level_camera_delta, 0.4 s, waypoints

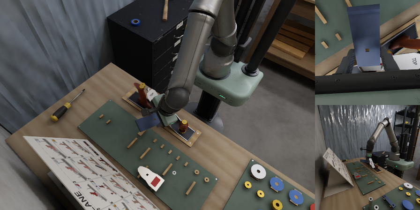R 13 716 436, -27 94 22, -44 -33 83, 51. Base. Camera 1639, 2 82 57, 100 -3 0

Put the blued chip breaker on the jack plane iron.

R513491519532437494497 B500500500
